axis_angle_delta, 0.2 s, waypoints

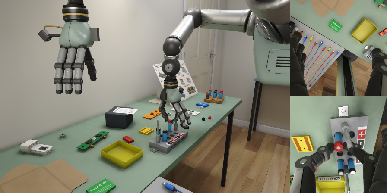R 430 -10 85, -1 0 -100, -99 17 1, 13, tips 0 -16 145, 23 82 143, 0 14 146, -23 82 143. L 521 400 324, 0 0 -100, 35 -94 0, 126, tips 0 76 145, 23 -74 147, 0 -74 147, -23 -74 147. Base. Camera 129 783 428, 46 -85 -27, -88 -47 -1

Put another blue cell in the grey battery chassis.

right position: 0.0 0.0 -0.6; gripper: 0.0; thumb: 0.0 1.2 -0.5; index: 0.0 0.0 0.0; middle: 0.0 -1.8 -0.8; ring: 0.0 0.0 0.0
left position: 0.0 0.0 0.0; rotation: 1.00 0.01 -0.01 0.1
